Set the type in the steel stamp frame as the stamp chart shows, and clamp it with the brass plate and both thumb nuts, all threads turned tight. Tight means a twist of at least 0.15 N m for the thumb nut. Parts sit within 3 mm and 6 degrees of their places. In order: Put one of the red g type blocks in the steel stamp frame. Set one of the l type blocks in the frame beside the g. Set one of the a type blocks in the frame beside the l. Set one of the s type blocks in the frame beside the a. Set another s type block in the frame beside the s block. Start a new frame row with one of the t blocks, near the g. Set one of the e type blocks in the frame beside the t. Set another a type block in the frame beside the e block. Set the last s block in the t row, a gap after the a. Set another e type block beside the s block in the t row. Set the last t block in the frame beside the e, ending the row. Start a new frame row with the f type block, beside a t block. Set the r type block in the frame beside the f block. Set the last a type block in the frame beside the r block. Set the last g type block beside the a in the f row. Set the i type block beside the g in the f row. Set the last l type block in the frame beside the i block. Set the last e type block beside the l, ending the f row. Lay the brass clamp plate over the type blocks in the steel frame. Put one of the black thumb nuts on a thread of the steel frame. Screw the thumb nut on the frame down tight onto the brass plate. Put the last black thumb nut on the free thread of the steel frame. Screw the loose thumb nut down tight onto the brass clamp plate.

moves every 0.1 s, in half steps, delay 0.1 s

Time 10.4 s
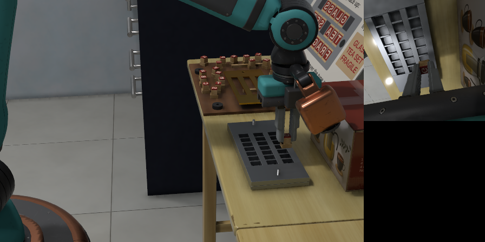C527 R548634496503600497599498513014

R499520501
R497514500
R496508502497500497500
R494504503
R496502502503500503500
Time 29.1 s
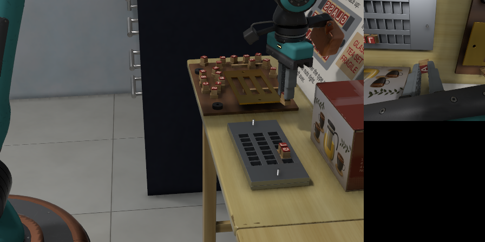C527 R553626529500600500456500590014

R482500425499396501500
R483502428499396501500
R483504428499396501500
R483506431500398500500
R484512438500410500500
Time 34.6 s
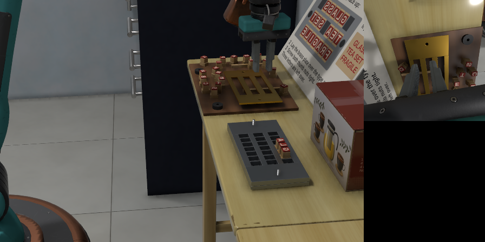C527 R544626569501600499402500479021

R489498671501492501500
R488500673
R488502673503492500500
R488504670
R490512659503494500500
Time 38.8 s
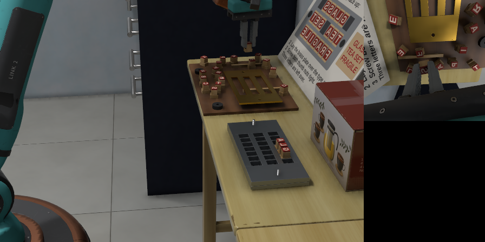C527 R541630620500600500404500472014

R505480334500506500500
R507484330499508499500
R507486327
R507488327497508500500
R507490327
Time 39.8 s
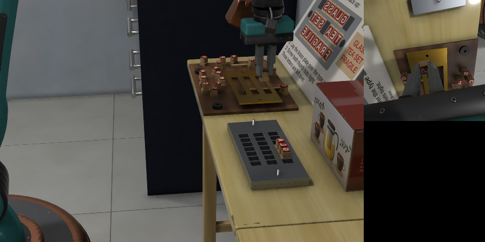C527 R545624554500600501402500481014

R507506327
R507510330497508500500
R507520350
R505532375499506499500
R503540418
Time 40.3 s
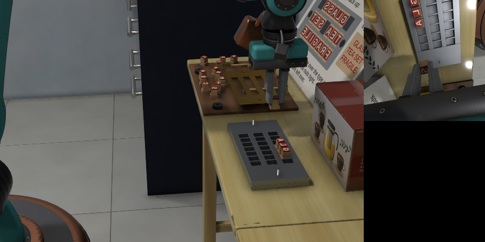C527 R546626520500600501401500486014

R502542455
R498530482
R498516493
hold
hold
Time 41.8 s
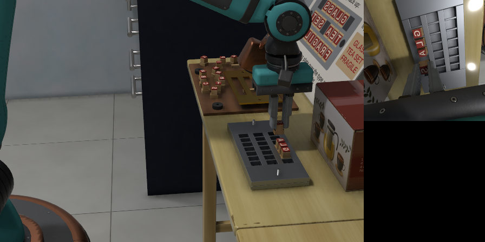C527 R547634510500600500401500487014

R497514500484500488500
R497520500480500484500
R497522500481500482500
R497518500
R497514500
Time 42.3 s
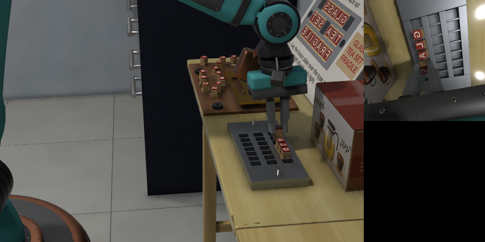C527 R547637510509599490401507487014

R496508502
hold
R496504502503500503500
R497506500507500507500
R500510500516500515500
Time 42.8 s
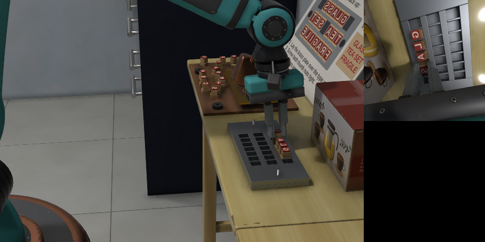C527 R546639510510599489401509487014

R501514499522500521500
R501512499519500518500
R500506500
hold
hold
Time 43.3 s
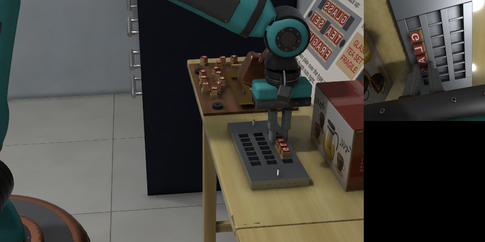C527 R547642510500600500401500487014

hold
R499498501500500500510
R499498501500500500507
hold
hold
R499494499
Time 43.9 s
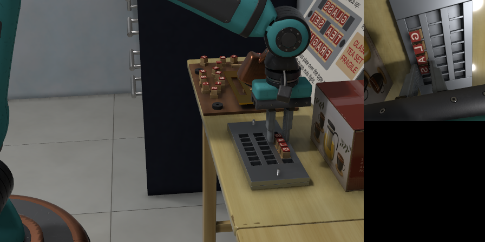C527 R547642510500600500401500487021

R499484499
R497470500
R493450510
R486438523500502500500
R472440553500504500500
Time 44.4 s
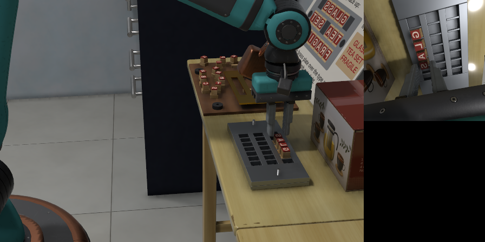C527 R546637510500600500401500487021

R457450583500508500500
R444460612500510500500
R436470629500510500503
R430476638500510500500
R430482641501510501500
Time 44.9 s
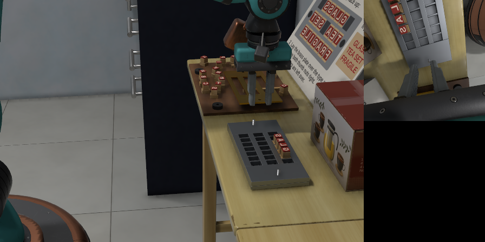C527 R537628529500600499400500493024

R427488641503512500500
R429494642503512500500
R429498639501512499500
R431504633500512500500
R441516615501510501500
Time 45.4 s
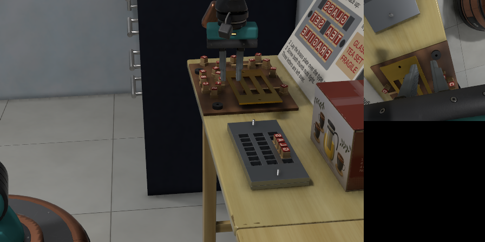C527 R523626558500600499400500501024

R454526589
R470534557503504500500
R482536530
R492526512
hold
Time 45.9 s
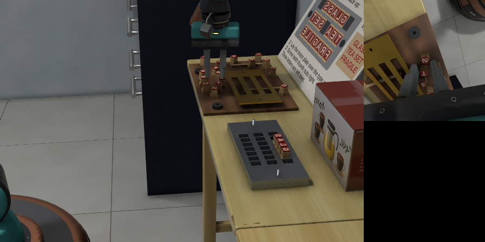C527 R516632572500600500400500505024

hold
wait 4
R498498496
hold
hold
hold
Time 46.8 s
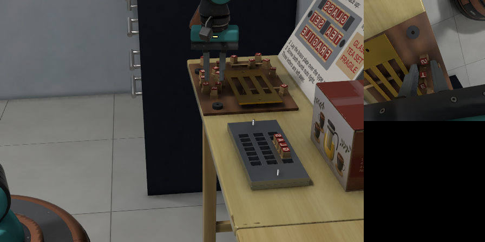C527 R516634572500600500400500505024

hold
R499506499
R499516499
R499528499
R499536499
R499536499
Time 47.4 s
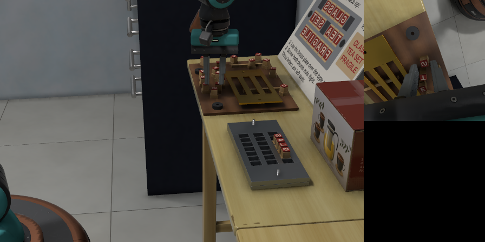C527 R516637572500600500400500505024

R499530499
R497518497
hold
hold
R499498499500500500476
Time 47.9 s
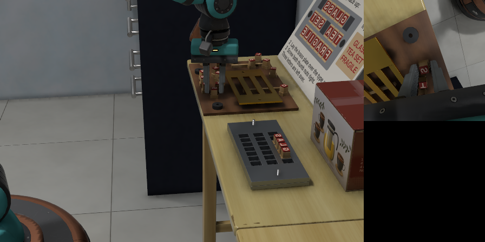C527 R516642572500600500400500505024

hold
hold
hold
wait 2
R499484499
R499470499
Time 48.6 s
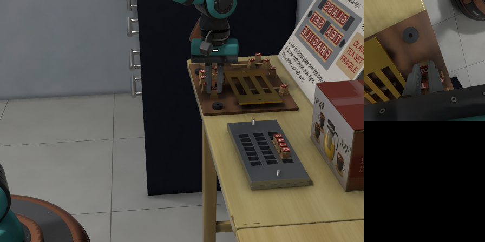C527 R516642572500600500400500505014

R501446496
R504430487500498500500
R515430464500496500500
R528442438500494500500
R547460407500492500500
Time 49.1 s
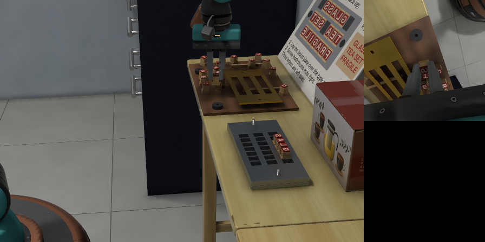C527 R517631569500600500400500504014

R559470382500490500500
R567478368500490500500
R568484361499488499500
R571490358499488499500
R571496358499488499500
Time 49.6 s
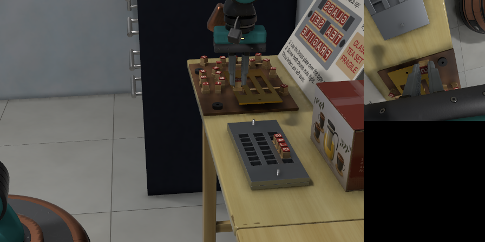C527 R530626546500600501400500497014

R570500359499488499500
R567508365497488500500
R556518385497490500500
R544530410497492500500
R528536444
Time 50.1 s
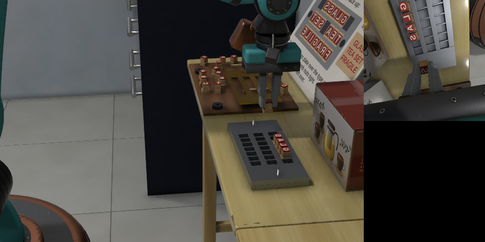C527 R543628520499600501401499489014

R515536470
R504526487
hold
hold
hold
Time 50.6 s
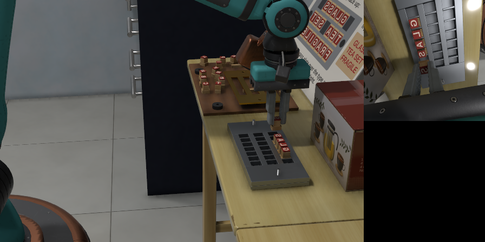C527 R546634514500600500401500488014

hold
R499498501
hold
R499498504
hold
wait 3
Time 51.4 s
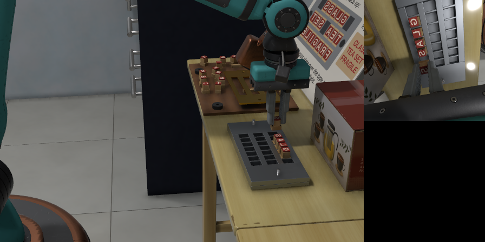C527 R546634515500600500401500487014

R499506499493500493500
R499514499484500485500
R496522499480500481500
R496522502481500482500
R497518500488500486500
R497514500
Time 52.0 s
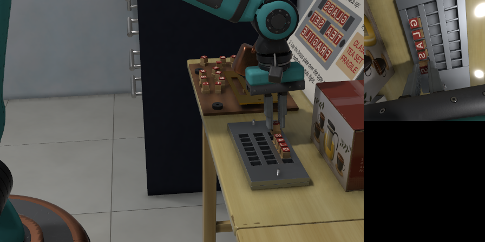C527 R546637515508599491401507487014

R497508500
R496504502500500500500
R496502502503500503500
R497504500509500508500
R500510500516500515500
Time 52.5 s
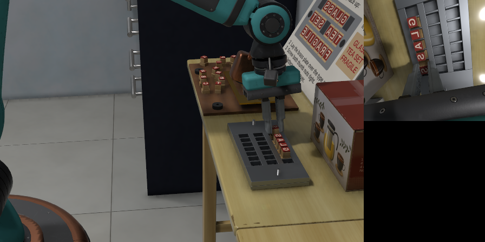C527 R546639515511599488401509487014

R501516499522500521500
R501514499519500518500
hold
hold
hold
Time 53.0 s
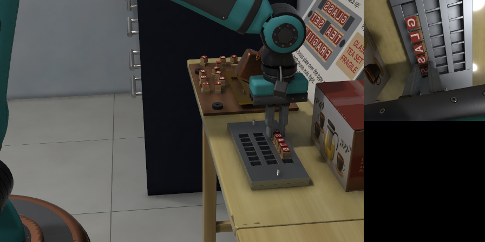C527 R546642514500600500401500488014

hold
R499498501500500500510
R499498501500500500507
hold
R497498500
R497496500
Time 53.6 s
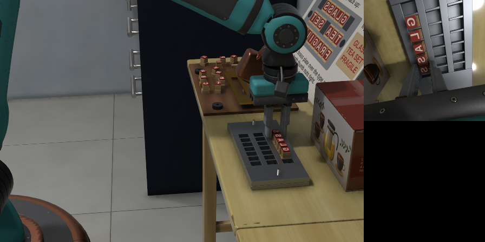C527 R546642515500600500401500488021

R499484499
R497468500
R495448511500502500500
R488438530500506500500
R478440567500516500500
R466452603500524500503
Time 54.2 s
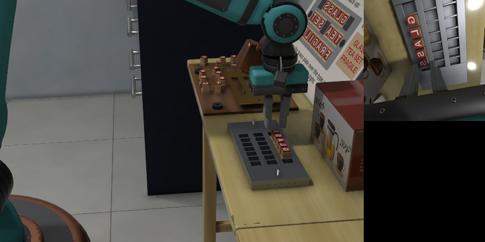C527 R546635516500600500401500489021

R457464633500530500500
R450472648500534500500
R449478656500536500500
R448482657500538500500
R449486658503538500500
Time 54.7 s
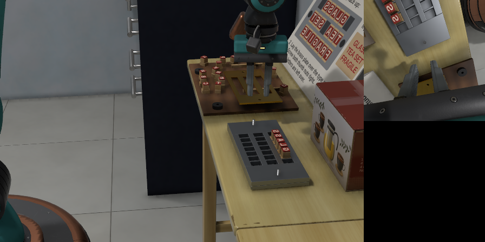C527 R538628541500600499400500509024

R449488658503538500500
R448488660503536500500
R446490658503536500500
R446494658501536499500
R446496658501538499500
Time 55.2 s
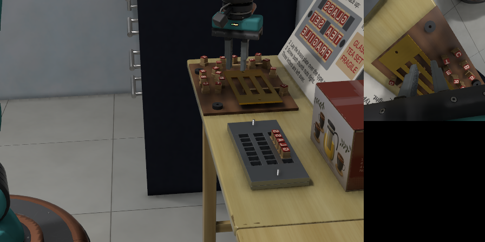C527 R528626573500600499406500534024

R448498660501538501500
R449500658501538501500
R449504658501536501500
R449508653503536500500
R454518636501532499500
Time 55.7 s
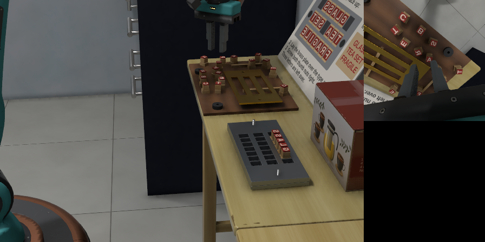C527 R518626605500600499418500557024

R462528610501526499500
R475538573503518500500
R486538541
R493526516
R496514504
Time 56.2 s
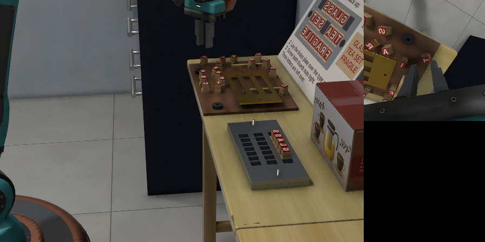C527 R511632626500600500429500571024

R497504500500500500500
hold
hold
hold
hold
hold
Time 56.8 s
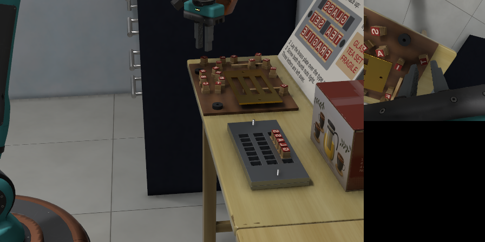C527 R511634627500600500429500571024

R498496496
hold
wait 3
R499506499
R499516499
R499528499
